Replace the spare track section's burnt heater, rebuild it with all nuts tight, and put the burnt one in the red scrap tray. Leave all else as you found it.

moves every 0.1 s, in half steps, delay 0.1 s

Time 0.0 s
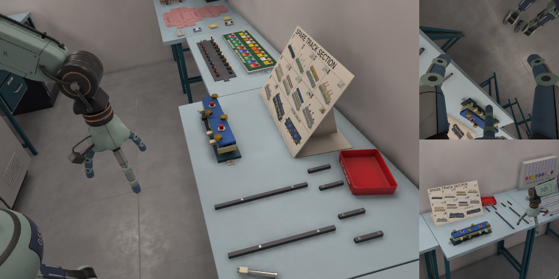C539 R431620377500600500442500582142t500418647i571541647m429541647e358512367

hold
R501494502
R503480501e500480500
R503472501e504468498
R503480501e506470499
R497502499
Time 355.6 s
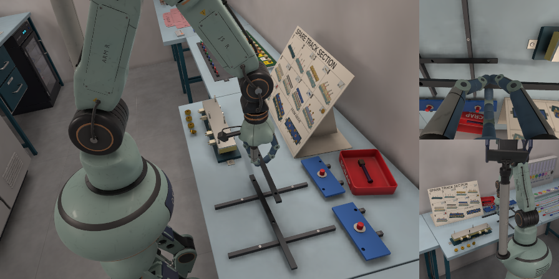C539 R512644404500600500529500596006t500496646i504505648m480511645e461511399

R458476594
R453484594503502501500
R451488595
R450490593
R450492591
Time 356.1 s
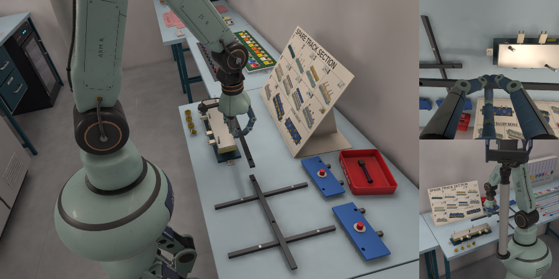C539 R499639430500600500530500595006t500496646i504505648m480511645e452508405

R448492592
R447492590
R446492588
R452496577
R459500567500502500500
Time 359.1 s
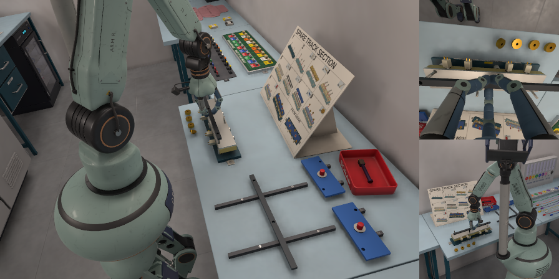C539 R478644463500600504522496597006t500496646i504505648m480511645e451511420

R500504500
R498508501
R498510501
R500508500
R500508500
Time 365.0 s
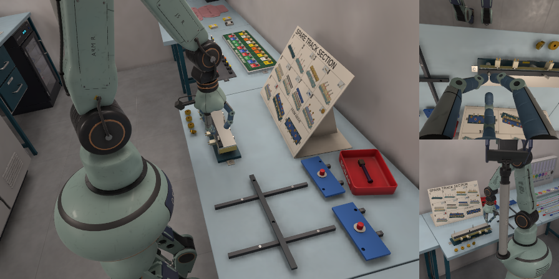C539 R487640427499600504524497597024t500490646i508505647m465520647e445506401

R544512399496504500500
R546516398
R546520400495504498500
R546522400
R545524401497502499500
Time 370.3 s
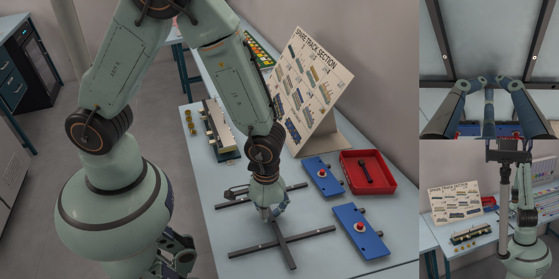C539 R516664367500600501529499596007t500496646i505505647m480512646e480524379

R500490500
R500484500
R501478502
R501468506t500514492i482487487m516491492
R501464513t500515491i480486485m518490491
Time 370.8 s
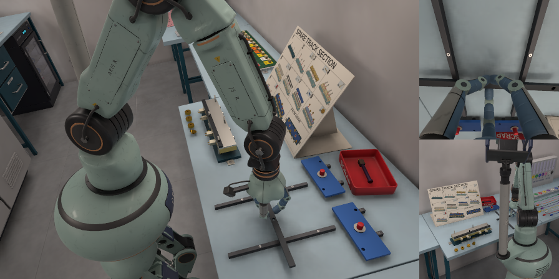C539 R516659367500600501529499596007t500496646i505505647m480511646e476520381

R500462530t500517490i478485483m520489489
R499460553
R498458577
R495456591
R490458600
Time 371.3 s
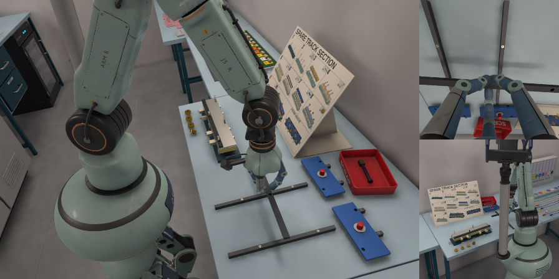C539 R515648383501600500529500596007t500496646i505505647m480511646e467514390

R486464604
R477472605
R470480604503502501500
R465486602
R463490601
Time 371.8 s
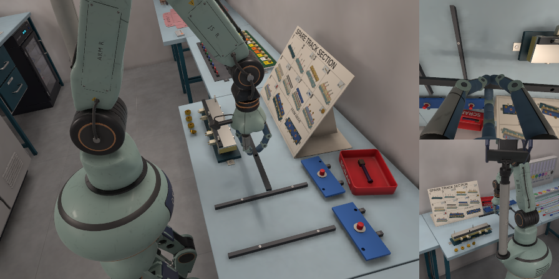C539 R508641412500600500530500595007t500496646i504505647m480511646e457510400

R460492604
R460492604
R461490603
R462490605
R466490604
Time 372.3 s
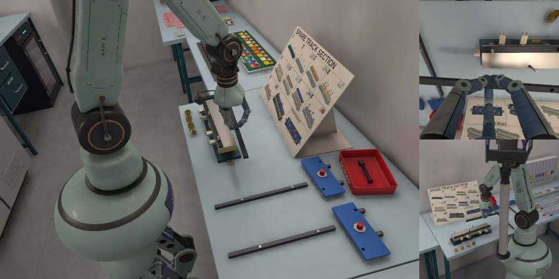C539 R497639440501600500530500595007t500496646i504505647m480511646e453509408

R468490603500502500500
R471492595
R476498582503500501500
R485506561
R490512539
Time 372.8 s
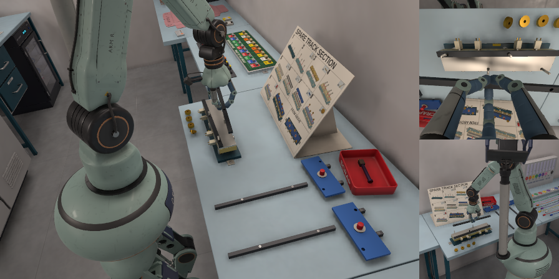C539 R490638463501600500530500595007t500496646i504505647m480511646e452511418

R496518521
R499520507
hold
hold
hold
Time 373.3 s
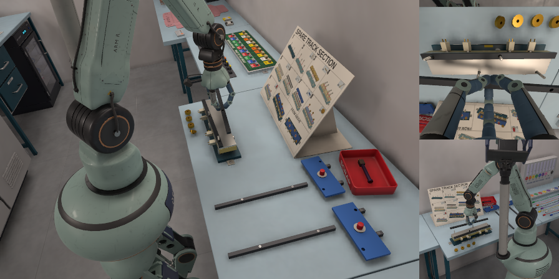C539 R489641466500600501531499595007t500496646i504505647m480511646e454513421

R500500500
R500500500
hold
hold
hold
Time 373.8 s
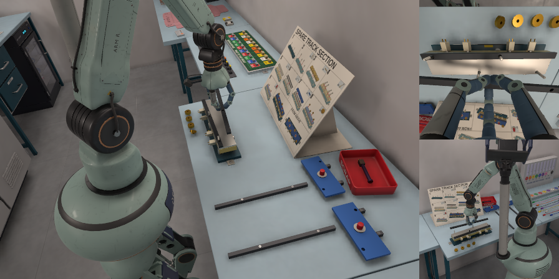C539 R489641466500600501531499595007t500496646i504505647m480511646e454513421

R499504498500494500500
R498510496500486500500
R498512496497488499500
R499512498499492498500
R499506498500496500500
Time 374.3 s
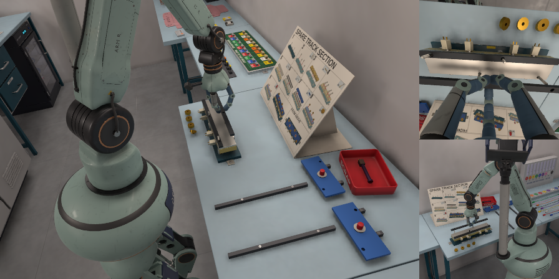C539 R489644465501600500523500597007t500496646i504505647m480511646e456514423

R501500497500498500500
hold
hold
hold
hold
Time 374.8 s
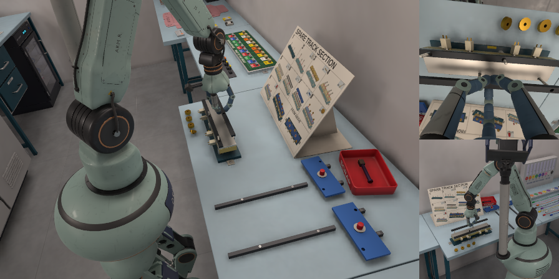C539 R489644465501600500522500598007t500496646i504505647m480511646e456514423

hold
R498502501
R498506501
R500508500
R500508500
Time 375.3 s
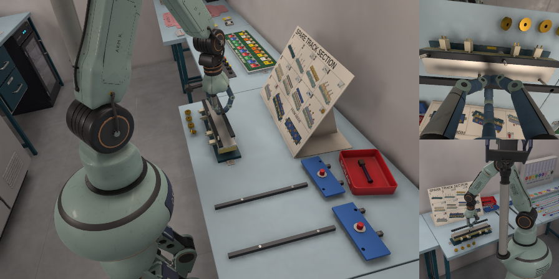C539 R489646465501600500522500598007t500496646i504505647m480511646e456515423

R500508500
R500508500
R500506500
hold
R500500500
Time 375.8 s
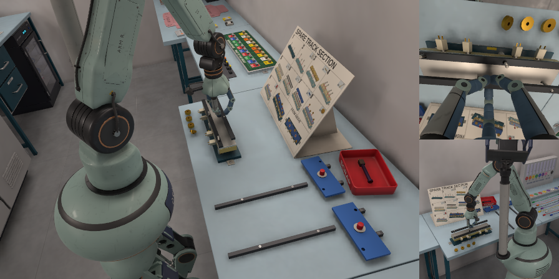C539 R489648465501600500522500598007t500496646i504505647m480511646e457516425

hold
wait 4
R500500500
R500504500500498500500
R500506500
R500506500
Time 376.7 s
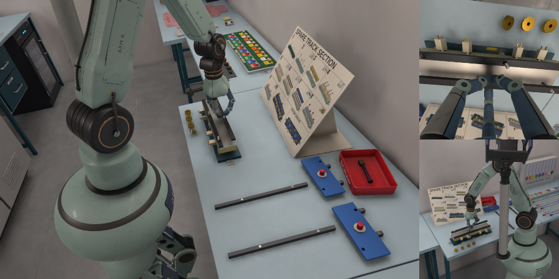C539 R489649465501600500521500598007t500496646i504505647m480511646e458516425

R499506498
R499506498
R500504500
hold
hold
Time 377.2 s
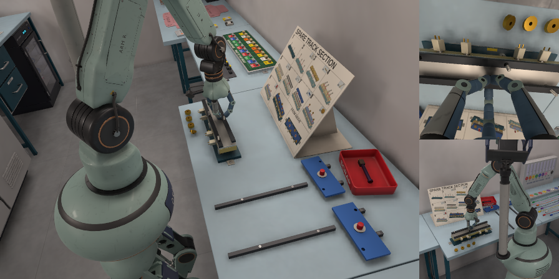C539 R489650465501600500521500598007t500496646i504505647m480511646e459517426

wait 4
R500504500
R500506500
R500506500
R500504500
hold
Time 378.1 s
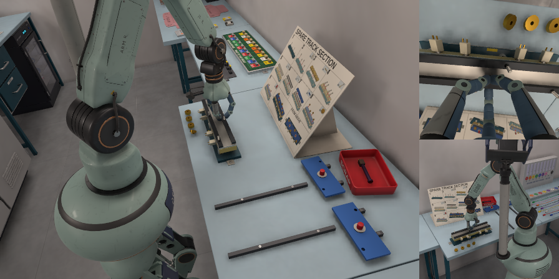C539 R489652465501600500521500598007t500496646i504505647m480511646e459517427

hold
R500502500t500494500i504499499m495503499
Ri504499500m496503499
Rm496503499
Rm494503499
Ri504500501m492504501
Ri505501501m492505501
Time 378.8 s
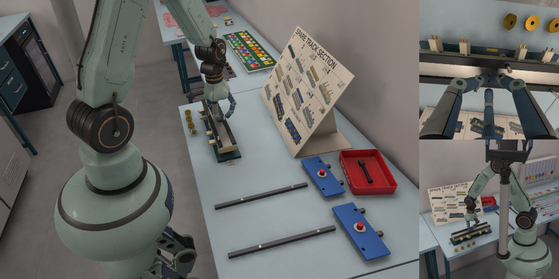C539 R489652465501600500521500598016t500490646i507504646m474514644e460518427

Ri507502501m493504501
hold
hold
R500500500i501502502
Ri496500501
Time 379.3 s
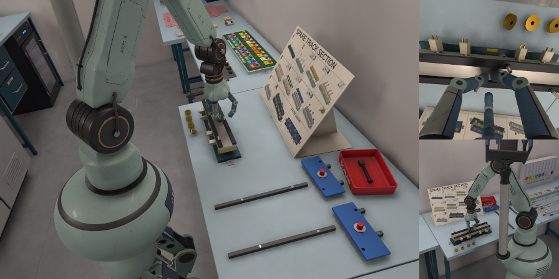C539 R489652465501600500521500598025t500490646i512505647m466519645e459518427

Ri494500500
Ri493501500
Rt500489500i508505499m514493501
R497498499t500474500i529515498m503499501
R495490498t500464500i541521497m491506500
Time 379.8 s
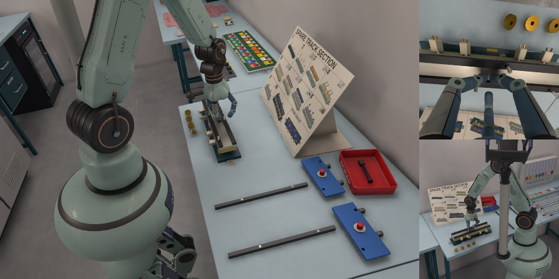C539 R489652465501600500521500598031t500479647i515510646m472516647e459517427

R495472498t500464500i538520499m479513500
R497458499t500477500i530515498
R499454498i518509499
R503456497i502501501
R512466488i495498502
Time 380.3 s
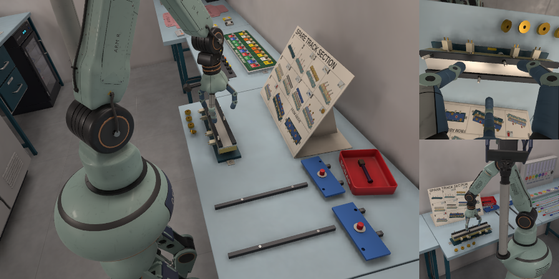C539 R488641464501600500521500598101t500444647i556532645m452528647e454513421

R523480477i493497502m499500500
R535490459i496498501
R549496442500502500500
R560502431500504500500
R567506423
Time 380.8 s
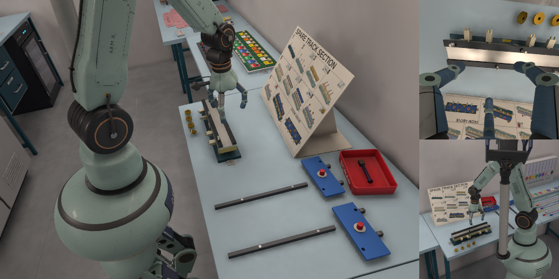C539 R499639452500600501522499598097t500444647i549529647m451528647e456511414

R569508418498504501500
R568508419
R571510422499502498500
R574512423499504498500
R575514427
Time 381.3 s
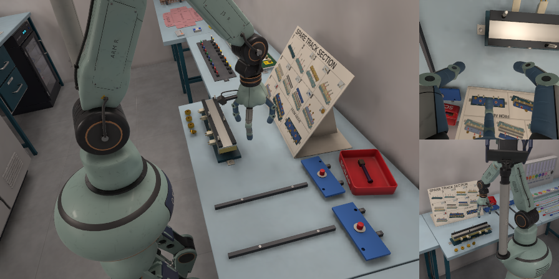C539 R519641430500600501525499597097t500444647i549529647m451528647e466515408

R579514431497504499500
R584518436
R585520440499504498500
R584524438499504498500
R582526437499504498500
